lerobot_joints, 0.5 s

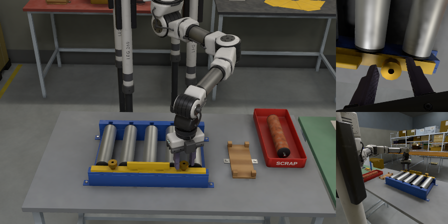R joints -28 93 97 75 85 84 127, 848 -97 97, 0 0 -100, -12 99 0, 42. Torso joints 655. Base. Camera 1815 -417 989, -80 22 -56, 25 97 1
{"j1.pos": -28.1, "j2.pos": 93.3, "j3.pos": 96.7, "j4.pos": 74.8, "j5.pos": 85.2, "j6.pos": 84.3, "j7.pos": 126.9, "grip.pos": 39, "t1.pos": 655.3, "forward.pos": 0.0, "left.pos": 0.0, "turn_left.pos": 0.0}

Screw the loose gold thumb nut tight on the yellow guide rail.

{"j1.pos": -30.7, "j2.pos": 96.3, "j3.pos": 94.8, "j4.pos": 79.9, "j5.pos": 85.1, "j6.pos": 84.2, "j7.pos": 124.4, "grip.pos": 48, "t1.pos": 655.3, "forward.pos": 0.0, "left.pos": 0.0, "turn_left.pos": 0.0}
